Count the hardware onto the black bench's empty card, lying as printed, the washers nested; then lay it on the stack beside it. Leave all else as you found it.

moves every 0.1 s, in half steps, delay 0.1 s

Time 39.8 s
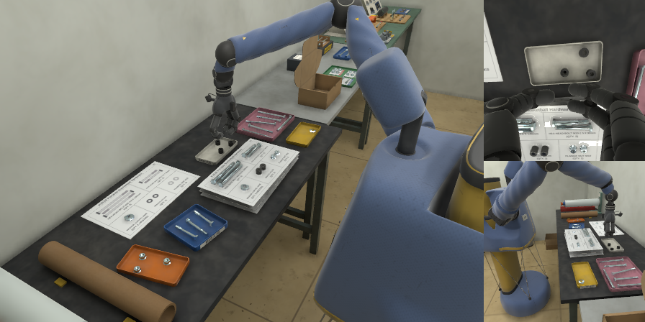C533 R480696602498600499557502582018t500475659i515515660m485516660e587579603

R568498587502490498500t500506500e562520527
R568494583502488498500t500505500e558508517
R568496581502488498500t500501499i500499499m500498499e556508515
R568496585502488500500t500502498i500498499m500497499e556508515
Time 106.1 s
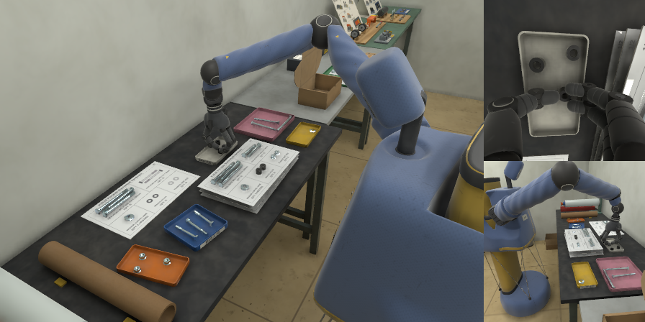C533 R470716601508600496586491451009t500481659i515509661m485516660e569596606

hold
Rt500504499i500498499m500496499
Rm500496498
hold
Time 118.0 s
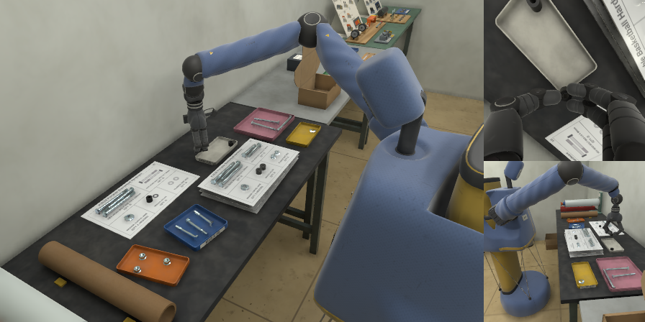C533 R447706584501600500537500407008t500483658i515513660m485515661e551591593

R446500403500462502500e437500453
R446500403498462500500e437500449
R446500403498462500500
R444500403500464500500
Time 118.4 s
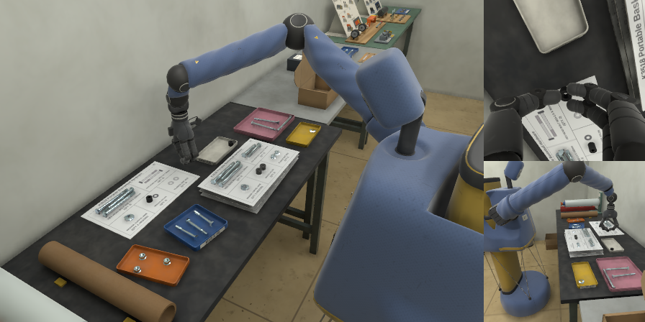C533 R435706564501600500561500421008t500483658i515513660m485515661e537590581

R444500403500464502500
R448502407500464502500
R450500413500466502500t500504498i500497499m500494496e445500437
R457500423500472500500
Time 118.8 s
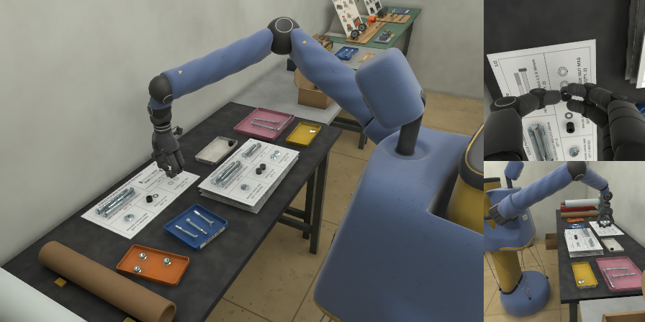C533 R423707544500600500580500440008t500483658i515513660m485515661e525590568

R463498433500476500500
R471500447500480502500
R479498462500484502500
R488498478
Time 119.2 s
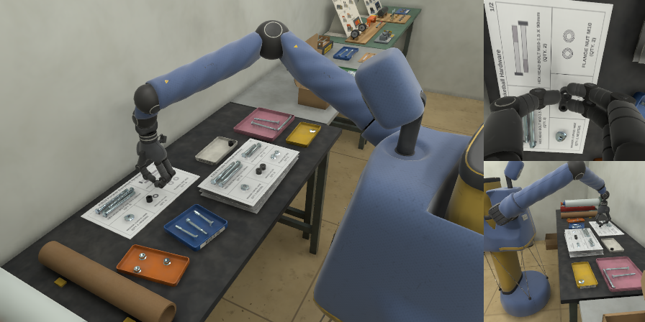C533 R416707533501600500588500453008t500483658i515513660m485515661e519589560

hold
hold
hold
R502512498
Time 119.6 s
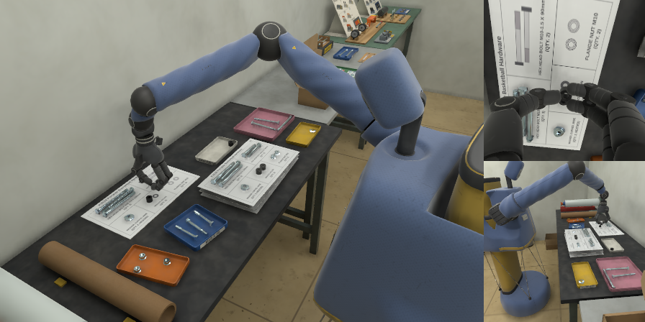C533 R414707530500600500590500456008t500483658i515513660m485515661e518590558

R502526496
R500534496
R500530498
R500522498
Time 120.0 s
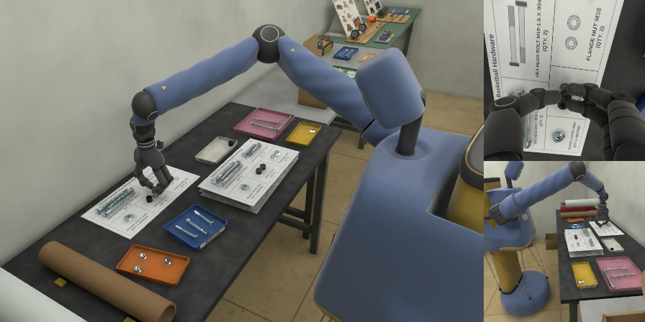C533 R414713530500600500590500456008t500483658i515513660m485515661e516593559

R502514496
R502506496
hold
hold
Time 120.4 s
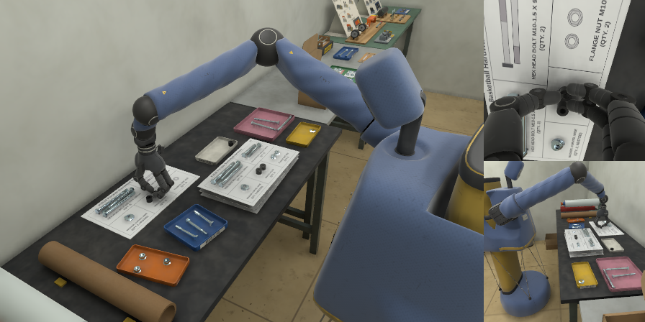C533 R415716530500600500590500456008t500483658i515513660m485515661e516595560

Rt500502499i500499500m500496498
Rt500500501i500499500m500499500
R500488498t500499500i500501500m500501500
R502468496500502500500
R506454492500512500500
R512458484498526500500i500503500e508486500
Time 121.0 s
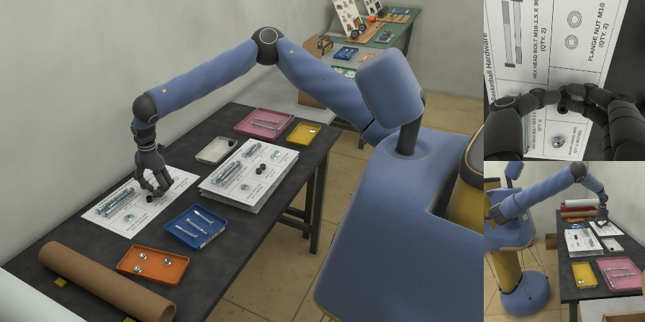C533 R415713530500600500590500455009t500483659i515513660m485515661e517593560

R516468476496534500500t500501500i500502500
R521476472496538498500m500500499
R525484470498538498500
R525488466498538498500
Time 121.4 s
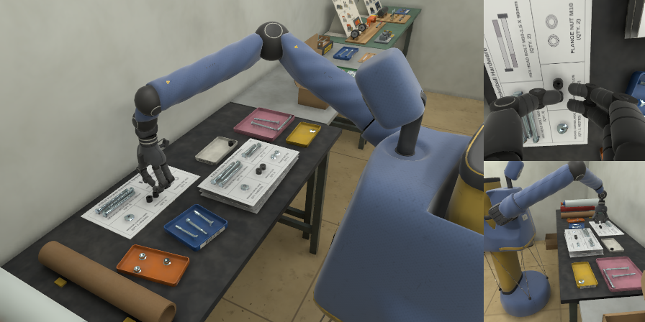C533 R418706526500600498577499437010t500483659i515515660m485516661e520591562

R525490466498538498500
R527492466496538498500
R527496466496538498500
R525496466496538500500e508494506
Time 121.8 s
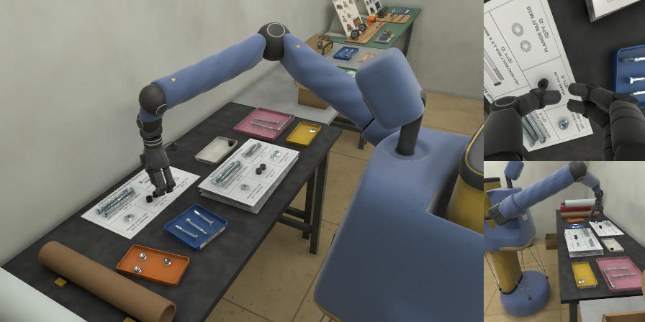C533 R424704519500600496553497415010t500483659i515515660m485515660e522594567

R525498464498538498500e510482498
R527494464498538498500e506496504
R527498466496538498500e504514516
R527498468496538500500
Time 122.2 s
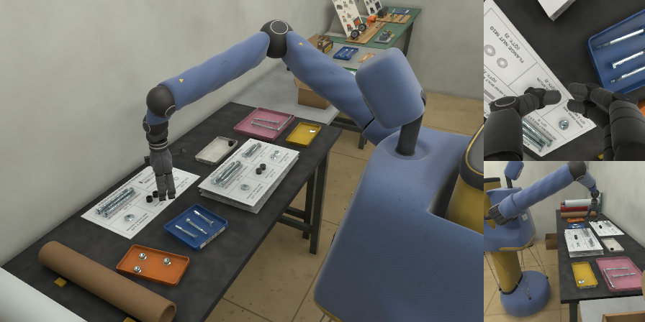C533 R429704511499600495527496404010t500483659i515515660m485515660e524592568

R527498468496538498500
R527498464496538498500
R525498464496538498500
R525496466498538500500e504506508
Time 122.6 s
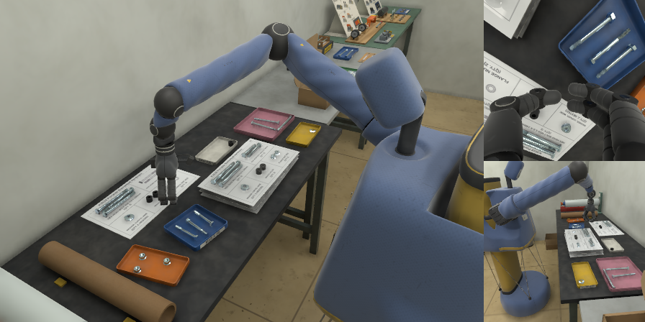C533 R435704505498600493499493400010t500483659i515515660m485515660e525595572

R527496466498538498500e508484496
R527496466496536498500e508482496
R527498466496536498500
R527498466496538500500
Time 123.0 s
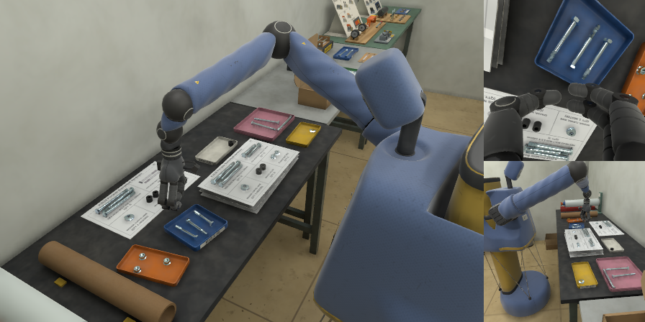C533 R440704498496600492472491404010t500483659i515515660m485515660e526593572

R525498466496538500500
R525496466498536498500
R518498474498526498500
R508498486498512500500
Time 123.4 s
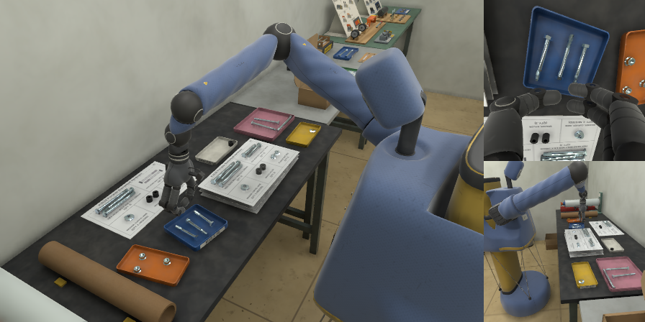C533 R445704492494600492447490416010t500483659i515515660m485515660e526595574

R504500496500504500500
hold
R500498496
R506502492500502498500
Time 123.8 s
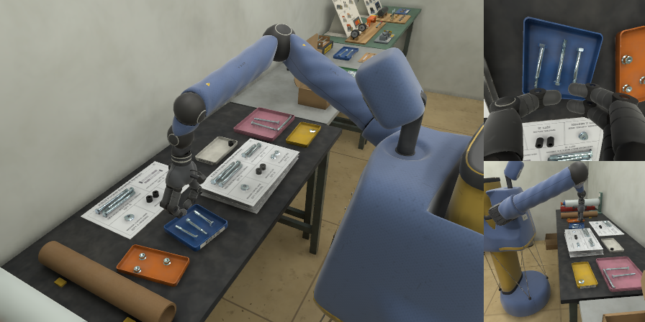C533 R446704491494599492444490418010t500483659i515515660m485515660e526596574

R518514486502508498500
R530526483504512498500e490510496
R534534479504516496500e486512492
R532538481504516496500
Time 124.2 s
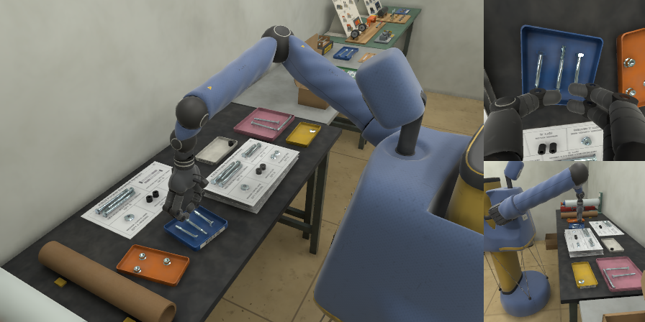C533 R451708489495600494439492421010t500483659i515515660m485515660e524597573

R520540486504512496500
R508534494502506498500
R502528496
R502516498
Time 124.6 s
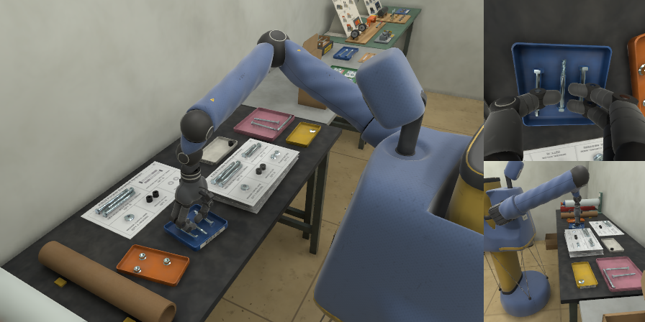C533 R454716487497600496433495426010t500483659i515515660m485515660e521602572

hold
Rt500499501
Rt500498501
R500504498
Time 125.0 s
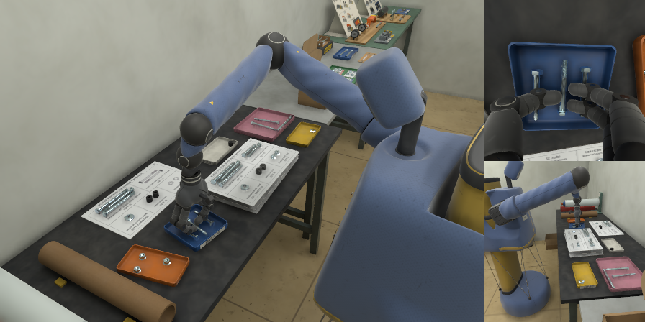C533 R454717487497600496433495426008t500484658i515515660m485515660e521602572

hold
hold
Rt500498501
Rt500498501
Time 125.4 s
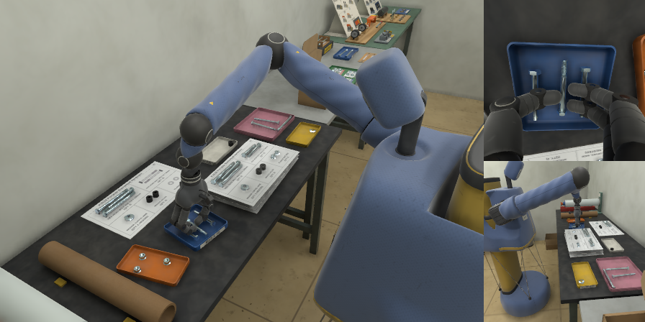C533 R454717487497600496433495426009t500484658i515515660m485515660e521602572

Rt500498502
Ri500501501
Rt500502501i500499501m500498500
Rt500506499i500496500m500495500
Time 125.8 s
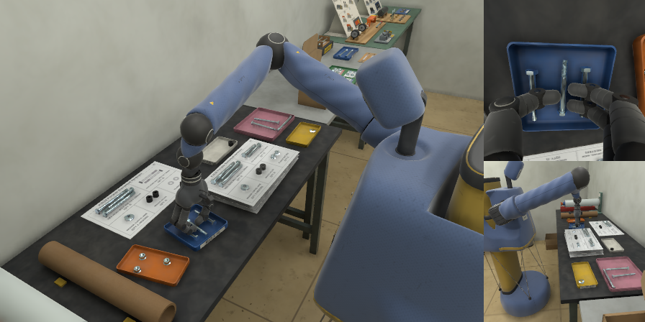C533 R454717487497600496433495426011t500482660i515515660m485515660e521602572

Rt500506499
Rt500505499i500496500m500495500
Rt500499500i500501501m500499500
Rt500501498i500499500m500498499
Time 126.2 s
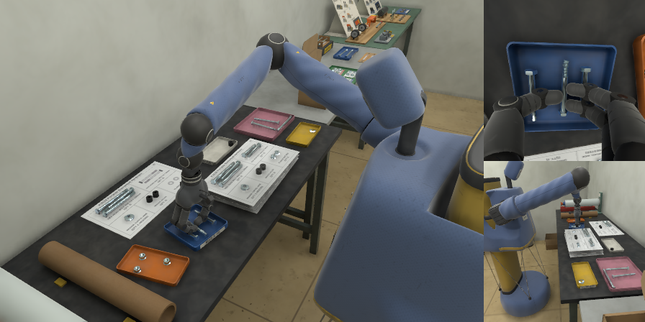C533 R454717487496600496433494426003t500486659i515512660m485512661e521602573

Rt500502497i500498499m500498498
Rt500504498
Rm500498499
Ri500498499m500497499
Rt500504498i500497499
R500500498
R500482498
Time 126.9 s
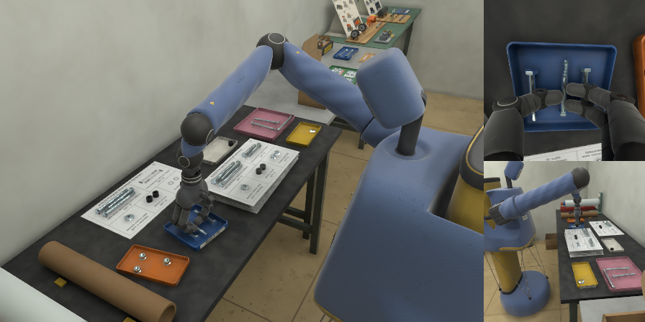C533 R454717487496600496433494426003t500486659i515512660m485512660e521602573

R498462500502496500500t500505497i500496498m500496498e514458490
R490450512502484500500e524426478
R479450528502472500500t500506497i500495497m500495498e526434482
R467462541500464500500e520464496
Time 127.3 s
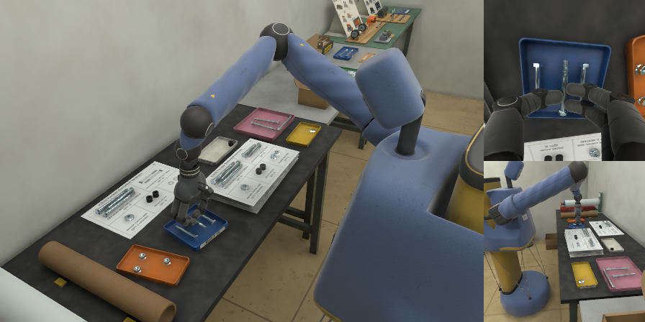C533 R452709490497600497441495419003t500486659i515512660m485512660e526590569

R461480549500462500500e512484502
R457490553502462500500e506490500
R459496551502462500500e502494496
R461498551502462502500e500494494
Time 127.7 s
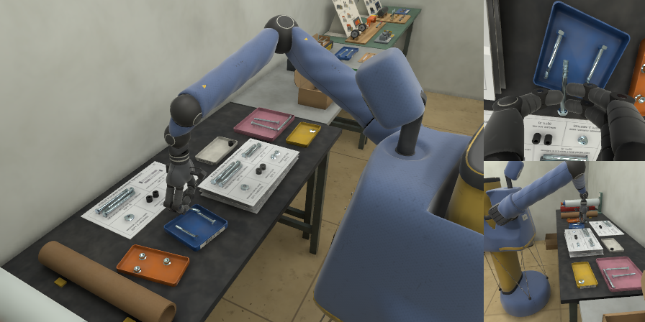C533 R444706501498600496466495406002t500486659i515512660m485511660e527587569

R461500551502464502500
R461500551504464502500
R459500551504462502500e490512498
R459500551502462502500e488512498
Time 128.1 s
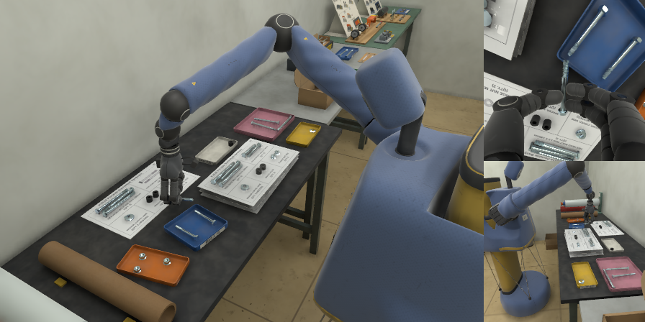C533 R435707513499600496494496400002t500486659i515512660m485511660e527587568

R459502553502462500500
R461500551504462502500
R459500549504464502500
R459500551502464502500
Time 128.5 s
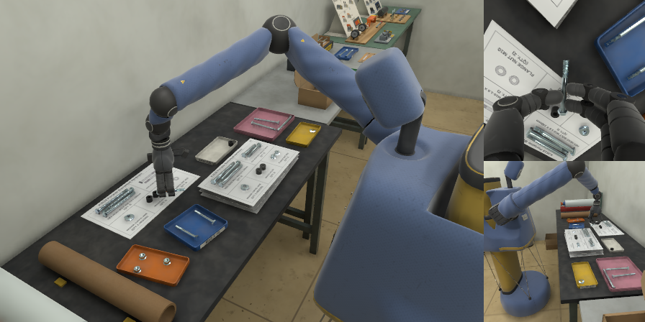C533 R426707524500600497521497402002t500486659i515512660m485511660e525587566

R459500553502462502500
R461500551502462502500e482498474
R461500551504462502500
R461500551504462502500
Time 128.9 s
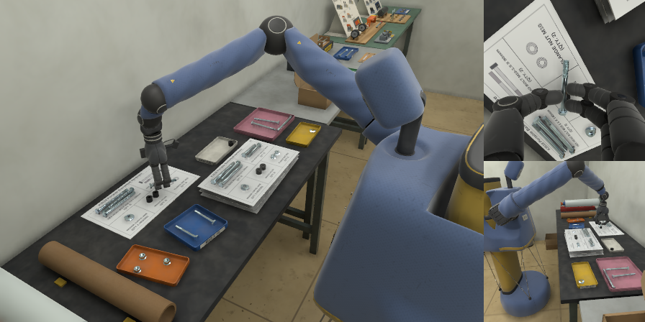C533 R418708536500600498548498412002t500486659i515512660m485511660e522586561

R459500551502462500500
R459500551502464502500
R459502551504464502500
R461500551504464502500e470534487
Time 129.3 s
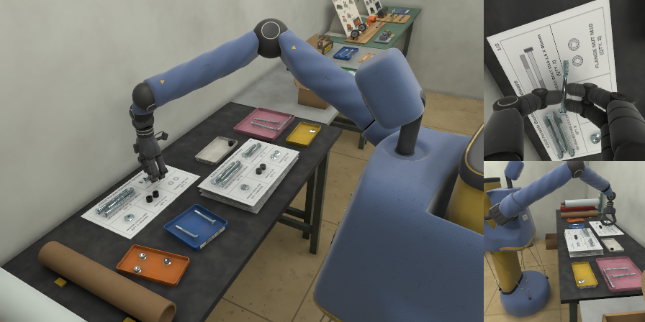C533 R409709548500600498570499429002t500486659i515512660m485511660e517588555

R461500547502464502500e468550497
R467500545502468502500e472550499
R473500536502474502500e472542493
R486496518502484500500e480528492
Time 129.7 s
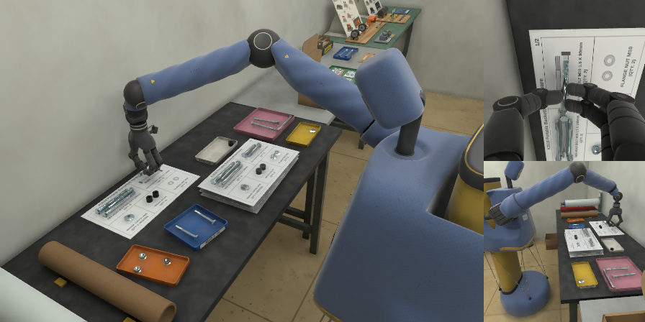C533 R402709557500600499585499447002t500486659i515512660m485511660e512596555

R496498504502494500500
hold
hold
R500512498502500500500
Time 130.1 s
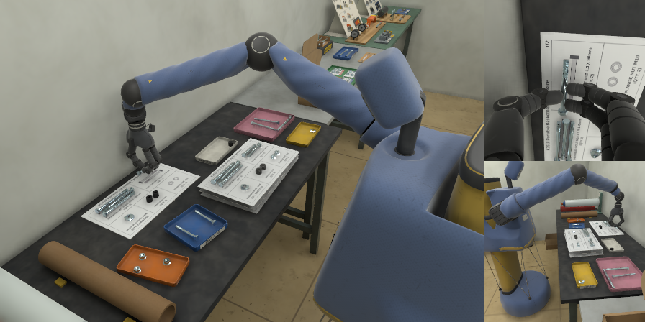C533 R401709558500600499586499449002t500486659i515512660m485511660e511597555

R498526498
R498532496
R500526496
R502520496
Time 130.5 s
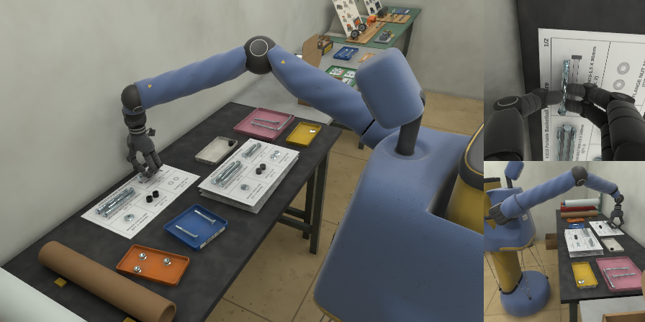C533 R401715558500600500586500450002t500486659i515512660m485511660e510600555

R500514498
R500506498
hold
hold
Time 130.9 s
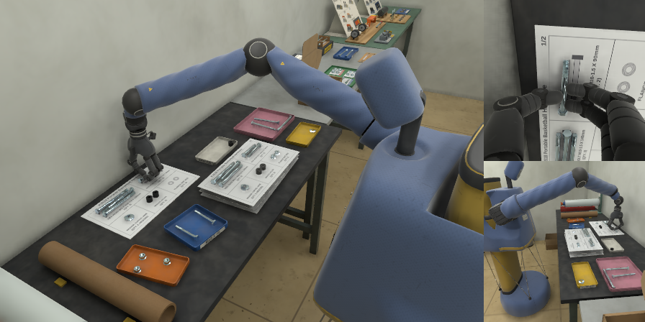C533 R401718558500600500586500450002t500486659i515512660m485511660e510602556

Rt500504498m500497499
Rt500501499i500498499m500499499
Rt500499500i500501500m500501500
Rt500498500i500503500m500502500
Rt500497500i500504500m500504500
Rt500497500i500503500
Rm500502500
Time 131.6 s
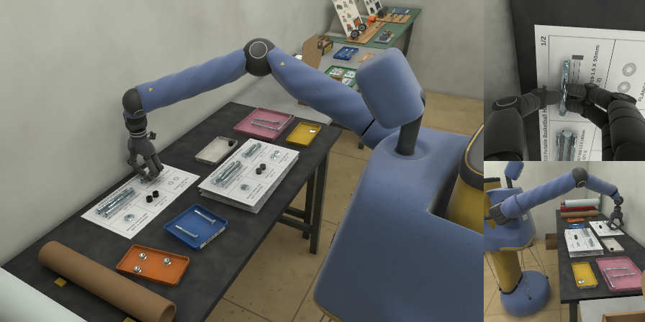C533 R401718558500600500586500450007t500484659i515514660m485514660e510602556

Rm500501500
R500494498
R500476498
R502456494500504500500
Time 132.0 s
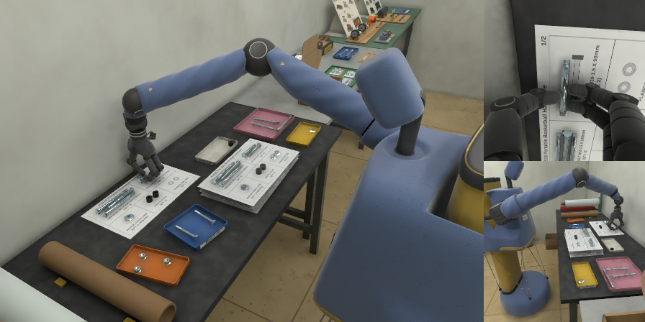C533 R401716558500600500586500450010t500483659i515515660m485515660e510601556

R510446480498516500500
R521452466494530500500
R527464456494536498500
R531476451494536498500
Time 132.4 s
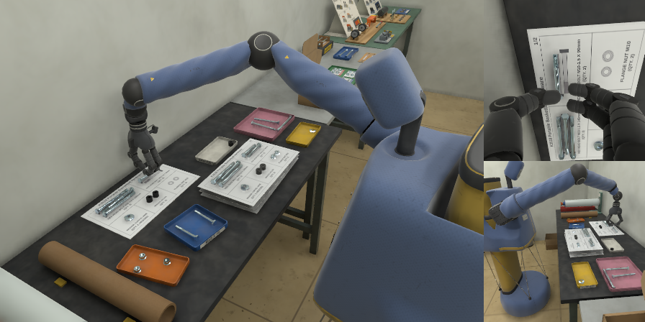C533 R404707552500600497576498435010t500483659i515515660m485515660e514596558

R533486443492536498500
R533492445492536498500
R533496443492536498500
R533496441492536498500e512512526
